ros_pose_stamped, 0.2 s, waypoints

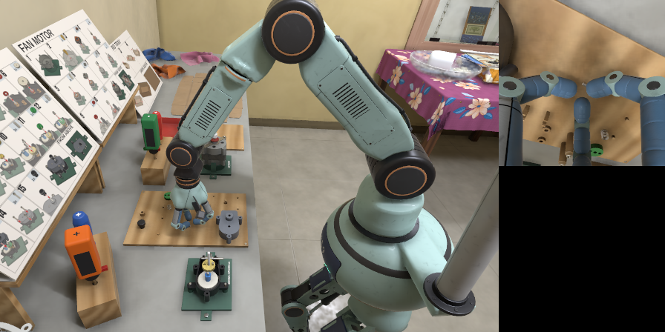R 442 -71 16, -1 1 -100, 99 -10 -1, 13, tips 0 -14 132, 12 7 132, -13 8 133. Base. Camera 357 527 671, -9 -80 -60, -100 5 8
pose: {position: {x: 0.4425, y: -0.0707, z: 0.0158}, orientation: {x: -0.743, y: -0.670, z: 0.000, w: 0.004}}
gripper: {position: 0.0128}
thumb: {thumb_x: 0.0000, thumb_y: -0.0144, thumb_z: 0.1322}
index: {index_x: 0.0125, index_y: 0.0068, index_z: 0.1321}
middle: {middle_x: -0.0125, middle_y: 0.0075, middle_z: 0.1327}
base: {forward: 0.0000, left: 0.0000, turn_left: 0.000}

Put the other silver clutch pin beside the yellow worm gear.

pose: {position: {x: 0.4425, y: -0.0706, z: 0.0037}, orientation: {x: -0.741, y: -0.671, z: -0.001, w: 0.003}}
gripper: {position: 0.0130}
thumb: {thumb_x: 0.0000, thumb_y: -0.0149, thumb_z: 0.1328}
index: {index_x: 0.0127, index_y: 0.0068, index_z: 0.1321}
middle: {middle_x: -0.0126, middle_y: 0.0077, middle_z: 0.1327}
